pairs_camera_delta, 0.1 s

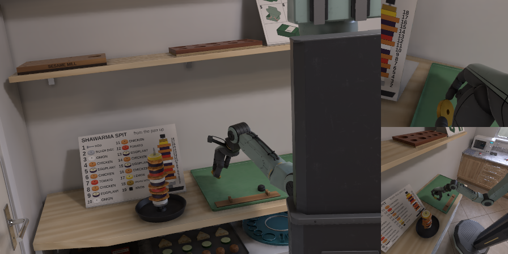R 101 195 1683, -28 92 27, 1 -27 96, 23, tips 22 27 129, 22 85 131, 8 54 76, -14 52 67. Base. Camera 1617, -9 -96 -28

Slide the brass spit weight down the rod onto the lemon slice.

position x=+12 y=+18 z=+12 rotation rx=+0.3 ry=+0.2 rz=-0.1 grip=-15 thumb thumb_x=+1 thumb_y=+14 thumb_z=-4 index index_x=+2 index_y=-14 index_z=-5 middle middle_x=+0 middle_y=+0 middle_z=+0 ring ring_x=+0 ring_y=+0 ring_z=+0 | base forward=+0 left=+0 turn_left=+0.0
